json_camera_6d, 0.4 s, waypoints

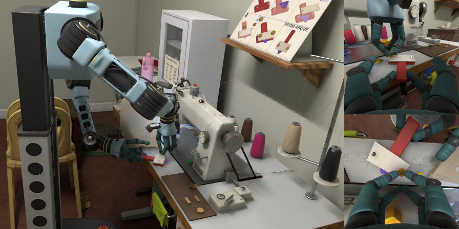R -26 148 1452, -4 91 41, -44 -39 81, 11, tips 19 -13 131, 19 14 130, -19 6 130, -19 -6 130. L -121 160 1426, 97 21 -7, -15 38 -91, 112, tips 19 70 129, 19 -59 132, -19 -18 131, -19 18 131. Base. Camera 738, 8 -92 -39
{"right": {"position": [-0.026, 0.148, 1.452], "rotation": [-0.898, 0.148, -0.414, -0.438, -0.389, 0.810], "gripper": 0.011, "thumb": [0.019, -0.013, 0.131], "index": [0.019, 0.014, 0.130], "middle": [-0.019, 0.006, 0.130], "ring": [-0.019, -0.006, 0.130]}, "left": {"position": [-0.121, 0.160, 1.426], "rotation": [0.164, -0.902, -0.399, -0.151, 0.377, -0.914], "gripper": 0.112, "thumb": [0.019, 0.070, 0.129], "index": [0.019, -0.059, 0.132], "middle": [-0.019, -0.018, 0.131], "ring": [-0.019, 0.018, 0.131]}, "base": [0.000, 0.000, 0.000]}

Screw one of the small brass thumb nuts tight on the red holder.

{"right": {"position": [-0.027, 0.156, 1.436], "rotation": [-0.818, -0.239, 0.523, 0.574, -0.283, 0.768], "gripper": 0.000, "thumb": [0.019, -0.008, 0.129], "index": [0.019, 0.007, 0.128], "middle": [-0.019, 0.000, 0.128], "ring": [-0.019, 0.000, 0.127]}, "left": {"position": [-0.121, 0.160, 1.425], "rotation": [0.171, -0.902, -0.397, -0.141, 0.376, -0.916], "gripper": 0.111, "thumb": [0.019, 0.070, 0.129], "index": [0.019, -0.058, 0.132], "middle": [-0.019, -0.004, 0.126], "ring": [-0.019, 0.004, 0.126]}, "base": [0.000, 0.000, 0.000]}
